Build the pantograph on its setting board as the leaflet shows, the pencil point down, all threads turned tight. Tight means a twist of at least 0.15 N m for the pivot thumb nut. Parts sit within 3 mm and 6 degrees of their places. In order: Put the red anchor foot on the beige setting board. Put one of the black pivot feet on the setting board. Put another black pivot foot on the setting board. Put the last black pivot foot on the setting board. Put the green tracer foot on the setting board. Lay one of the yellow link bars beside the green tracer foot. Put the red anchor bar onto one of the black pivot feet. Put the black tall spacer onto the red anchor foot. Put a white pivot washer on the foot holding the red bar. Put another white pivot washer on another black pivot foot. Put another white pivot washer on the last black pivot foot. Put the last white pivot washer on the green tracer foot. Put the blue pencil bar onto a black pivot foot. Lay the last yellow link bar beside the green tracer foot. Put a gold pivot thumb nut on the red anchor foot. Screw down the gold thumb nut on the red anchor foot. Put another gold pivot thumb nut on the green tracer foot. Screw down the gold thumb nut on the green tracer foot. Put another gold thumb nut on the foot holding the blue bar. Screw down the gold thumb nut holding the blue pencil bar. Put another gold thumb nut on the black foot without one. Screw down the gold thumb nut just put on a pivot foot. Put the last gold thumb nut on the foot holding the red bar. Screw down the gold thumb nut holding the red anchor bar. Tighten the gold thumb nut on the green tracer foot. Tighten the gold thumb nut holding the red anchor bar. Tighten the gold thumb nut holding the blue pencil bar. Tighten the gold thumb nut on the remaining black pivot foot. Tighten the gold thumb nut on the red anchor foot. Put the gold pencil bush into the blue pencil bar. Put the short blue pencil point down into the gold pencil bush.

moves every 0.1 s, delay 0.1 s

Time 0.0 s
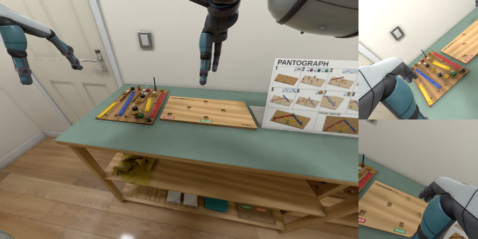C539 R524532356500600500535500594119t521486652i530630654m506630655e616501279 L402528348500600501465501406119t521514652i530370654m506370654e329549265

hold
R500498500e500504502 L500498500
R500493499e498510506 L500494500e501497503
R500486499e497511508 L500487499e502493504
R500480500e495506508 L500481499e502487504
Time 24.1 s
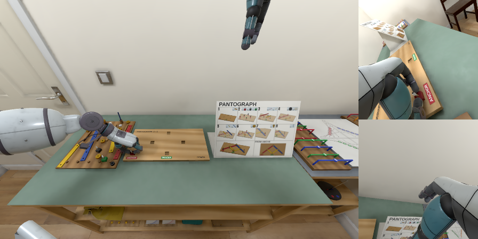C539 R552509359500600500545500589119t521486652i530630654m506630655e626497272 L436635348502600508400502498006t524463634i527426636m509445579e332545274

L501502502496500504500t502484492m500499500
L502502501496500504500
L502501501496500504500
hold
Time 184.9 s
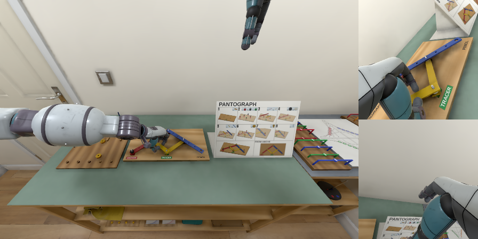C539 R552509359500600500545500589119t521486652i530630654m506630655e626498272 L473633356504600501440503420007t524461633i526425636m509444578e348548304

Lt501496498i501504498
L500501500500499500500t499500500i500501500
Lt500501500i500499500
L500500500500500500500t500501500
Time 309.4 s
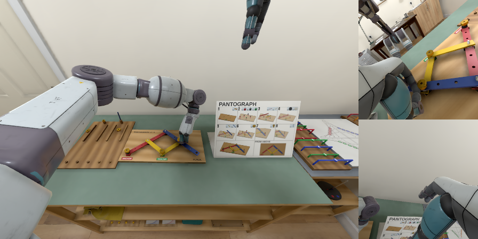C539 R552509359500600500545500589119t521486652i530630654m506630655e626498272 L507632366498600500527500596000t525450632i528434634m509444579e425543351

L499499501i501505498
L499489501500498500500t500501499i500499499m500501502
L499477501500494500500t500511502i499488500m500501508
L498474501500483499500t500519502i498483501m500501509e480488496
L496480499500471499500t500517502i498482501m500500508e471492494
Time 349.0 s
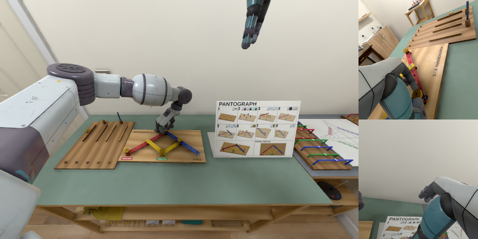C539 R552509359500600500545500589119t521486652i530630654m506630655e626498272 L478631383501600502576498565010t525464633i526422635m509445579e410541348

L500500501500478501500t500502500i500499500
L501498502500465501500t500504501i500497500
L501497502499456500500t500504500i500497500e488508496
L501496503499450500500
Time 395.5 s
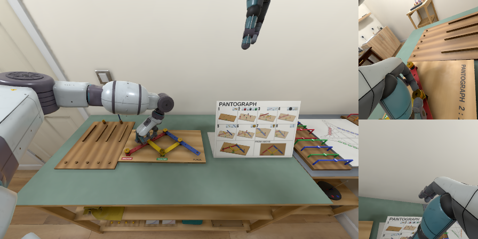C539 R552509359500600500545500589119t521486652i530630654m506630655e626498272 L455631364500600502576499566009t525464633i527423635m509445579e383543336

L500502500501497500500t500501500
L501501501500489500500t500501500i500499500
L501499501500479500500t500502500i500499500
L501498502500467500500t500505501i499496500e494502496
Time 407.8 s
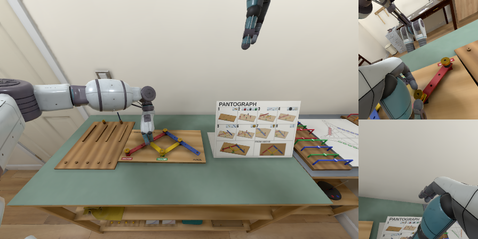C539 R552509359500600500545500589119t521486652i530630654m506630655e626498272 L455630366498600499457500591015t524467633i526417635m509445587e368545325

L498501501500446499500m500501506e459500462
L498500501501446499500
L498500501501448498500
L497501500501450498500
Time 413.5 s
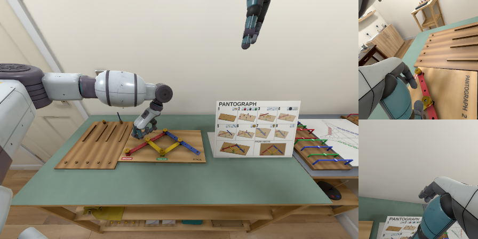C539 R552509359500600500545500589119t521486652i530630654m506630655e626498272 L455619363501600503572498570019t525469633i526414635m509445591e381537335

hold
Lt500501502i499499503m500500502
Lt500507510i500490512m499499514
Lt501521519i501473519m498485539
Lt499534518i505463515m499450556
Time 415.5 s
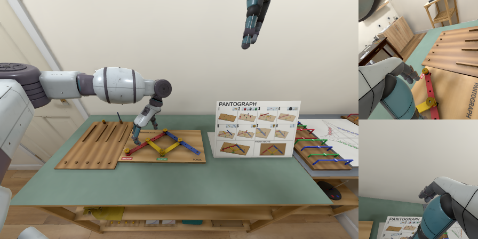C539 R552509359500600500545500589119t521486652i530630654m506630655e626498272 L457614362500600503550497587097t521499653i534382655m509380654e380536334

L510497491500462498500t500489500i500509500m500511500e485501490
L510499490499461498500t500489500i500510500m500511500e484504489
L510500490499461498500t500488500i500511500m500511500e479504485
L510500490499461498500t500488500i500511500m500511500e477504483
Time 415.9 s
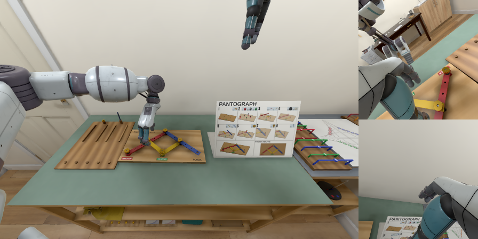C539 R552509359500600500545500589119t521486652i530630654m506630655e626498272 L461613358500600503499497600071t521485653i534394655m509394654e374537330

L510500490500460498500t500490500i500511500m500511500e473503479
L510501490500460498500t500492500i500511500m500511500e472504477
L510500491500460498500t500492500i500511500m500511500e473503476
L510501490500460498500t500492500i500511500m500511500e471503473
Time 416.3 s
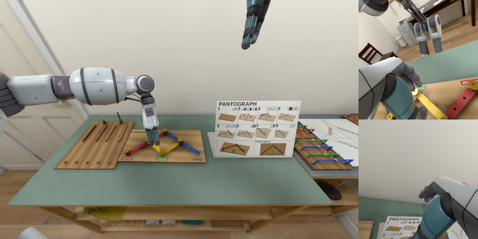C539 R552509359500600500545500589119t521486652i530630654m506630655e626498272 L465613355499600503447497585046t521474653i534408655m509408654e364538322

L510501490500460498500t500501500i500501500m500501500e473503473
L510500490500461498500t500497499i500503499m500502499e472502471
L510500490500461498500t500501500i500503500m500502500e474502471
L510501490500461498500t500497500m500505500e475504471
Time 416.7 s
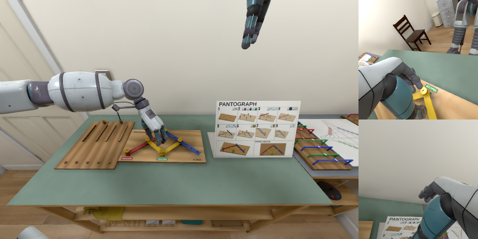C539 R552509359500600500545500589119t521486652i530630654m506630655e626498272 L469613351499600502411498546037t521471653i534413654m509412654e354538311

L510501491501462498500t500498501e478503473
L509503491501465498500t500498500m500501500e482502477
L509504491501467498500t500494499i500503499m500502499e486502481
L508507493501470498500t500499500i500501500m500501500e490502486
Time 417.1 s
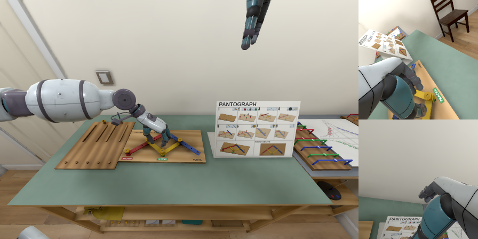C539 R552509359500600500545500589119t521486652i530630654m506630655e626498272 L473614348499600502400499498032t522468653i534416655m509416654e347539303

L507510493501473498500t500498500i500502500
L506515495501480499500t500502501i500499501
L505519496501486499500i500499500
L503515498t500501500
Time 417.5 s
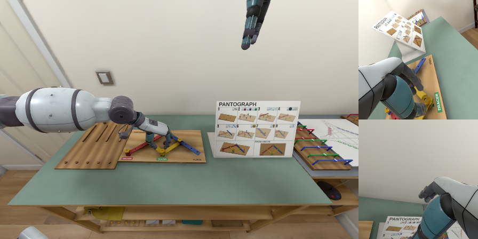C539 R552509359500600500545500589119t521486652i530630654m506630655e626498272 L476620346500600502405501469031t521468653i534417655m509417654e346541302

hold
hold
L499500500500500500500
hold
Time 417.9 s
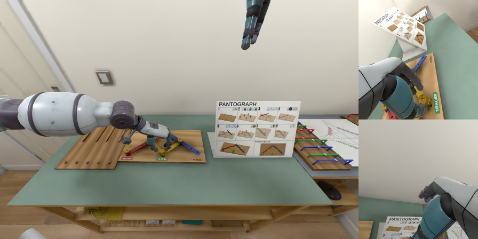C539 R552509359500600500545500589119t521486652i530630654m506630655e626498272 L476621345500600503406501467031t521468653i534416655m509417654e346541301

L500503500t500499500
L500508500t500496500i500502500m500502500
L500512500t500499500i500501500m500501500
L500513500t500498500i500501500
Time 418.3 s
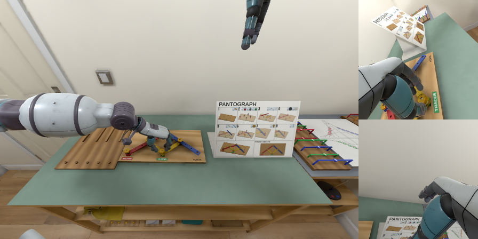C539 R552509359500600500545500589119t521486652i530630654m506630655e626498272 L476624345500600502406501467028t522465653i534417655m509418654e346542302

L501510500t500494499i500503499m500503499
Lt499500500i500501500m500501500
Lt500501500
Lm500499501
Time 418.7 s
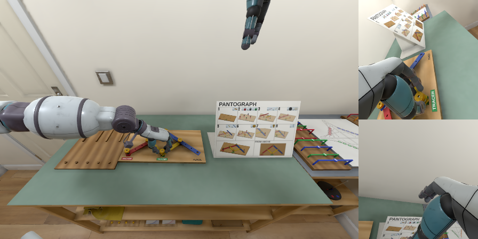C539 R552509359500600500545500589119t521486652i530630654m506630655e626498272 L476626345500600503406501467025t521464653i534419654m509419654e347543303

hold
Lt500499500i500501500m500501500
Lt500496500i500505500m500505500
L500499500
L500499500500501500500t500496500i500505500m500505500
Lt500497500i500499500m500505500
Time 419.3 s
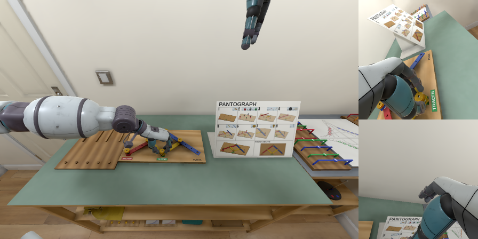C539 R552509359500600500545500589119t521486652i530630654m506630655e626498272 L476626345500600503406501467020t522462653i534422655m509423655e347543302

L499500500500502500500t500497501i500499500m500501500
Lt500493498i499505498m500504498
Lt501486495i499510497m499508496
L500501500500503500500
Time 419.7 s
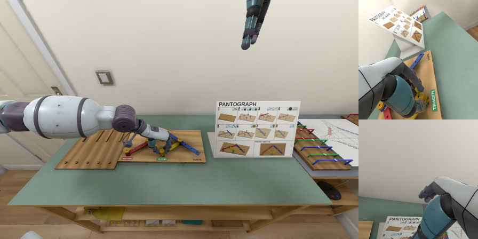C539 R552509359500600500545500589119t521486652i530630654m506630655e626498272 L476626345500600503405501469016t522460653i534422654m509424655e347543302

L500500500500512500500t501485495i499509498m499509496
L500500500500521500500
L500500501500526500500m500508497e509495512
L501500501500528501500t501483494i498510497m500509496
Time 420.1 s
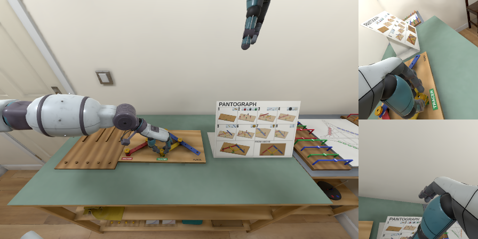C539 R552509359500600500545500589119t521486652i530630654m506630655e626498272 L476626345501600503401501488014t522459652i534424654m508425654e348542305

L501499501500528501500t502480494i498511497m500510496
L501499501499528501500t502478492i498512496m500511495
L501499501499528500500
L501500501500528500500
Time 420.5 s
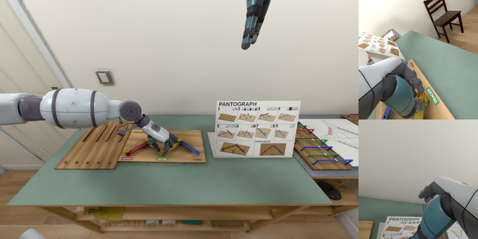C539 R552509359500600500545500589119t521486652i530630654m506630655e626498272 L476626346501600502403500526013t522458652i534425655m509426654e354542312

L501500500500528501500e519498521
L501500500500527501500
L501499501500527501500
L501500500500526501500
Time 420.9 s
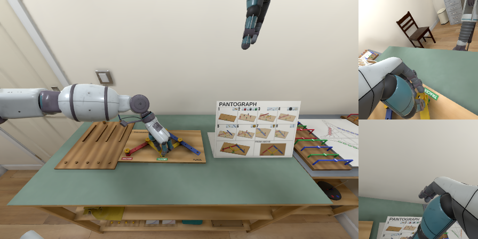C539 R552509359500600500545500589119t521486652i530630654m506630655e626498272 L476626346502600502420500560013t522458652i535425654m509426654e361542319

L501500500500518501500
hold
hold
hold
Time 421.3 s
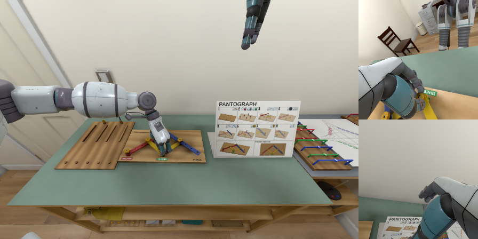C539 R552509359500600500545500589119t521486652i530630654m506630655e626498272 L477626346501600502434499575013t523458652i535425654m509426654e365542323

L500500500501511501500e509496508
L500500500501522500500t500479493
L501500500500528500500
L500501500500528501500e523499518
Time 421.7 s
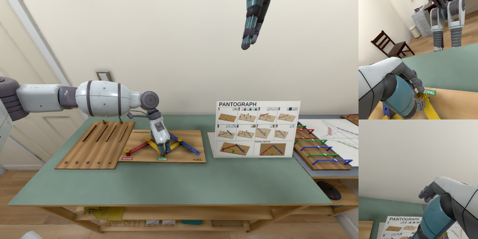C539 R552509359500600500545500589119t521486652i530630654m506630655e626498272 L477626346502600503449498586012t523458652i535425654m509426654e370542327

L500500500500529501500
L500500500500529501500
L500501500500529501500t499482493i497511496m500509496e526499517
L501501500500529501500t499479493i497512496m500510496
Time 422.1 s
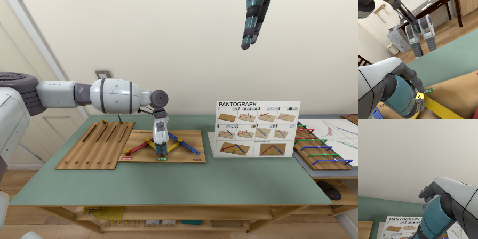C539 R552509359500600500545500589119t521486652i530630654m506630655e626498272 L477626346502600502485498599012t523458652i535424654m509426654e379541334

L501500500500528501500
L500500500500528501500e522496513
L500501499500529501500
L500501499500527501500
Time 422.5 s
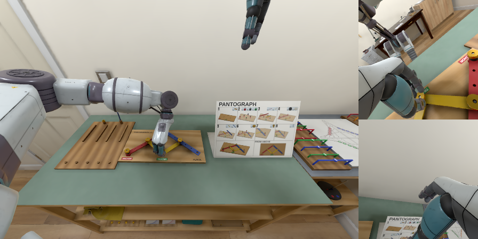C539 R552509359500600500545500589119t521486652i530630654m506630655e626498272 L477626346503600502524498597012t524457652i534423655m509427654e388540339

L500501500500518501500
Lt496480492m500509495
L499501500
hold
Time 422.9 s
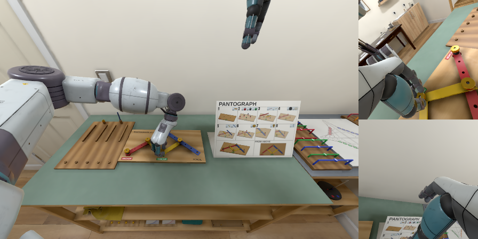C539 R552509359500600500545500589119t521486652i530630654m506630655e626498272 L477626345503600501544498590012t525457652i534423655m509427654e391540341

hold
L499501500500509501500e506496503
L499501500499518501500
L500501500499523501500
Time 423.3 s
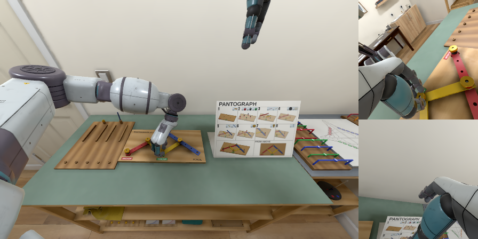C539 R552509359500600500545500589119t521486652i530630654m506630655e626498272 L477626345502600501554498584011t524457652i534423655m509427654e393539342

L499502500499524501500t494482494i498514495m500508496
L499503500499524501500t493488496i498512496m500506497e514497506
L499504500499523501500t500492498i499510497
L499504501500515501500
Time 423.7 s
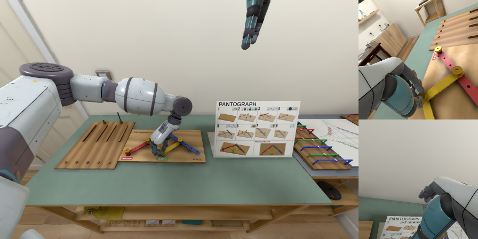C539 R552509359500600500545500589119t521486652i530630654m506630655e626498273 L478625345502600499578499563003t523451650i534425654m509430653e398538344

Lt499495499i499508498m500502499
L499505502500501500500t498499500i499506498m500499500
Lt497504501i499504499m500497501
hold
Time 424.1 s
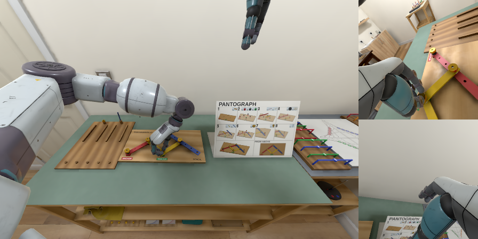C539 R552509359500600500545500589119t521486652i530630654m506630655e626498273 L477625345502600499581499559003t524451650i534425654m508431653e399538344

Lt499502501i500502500m500499501
L500505501500499500500t500499500i501500500m501500500
Lt501500500i500499500m500499500
L500505502500500500500t500501500
Lt500502500i500499500m500498500
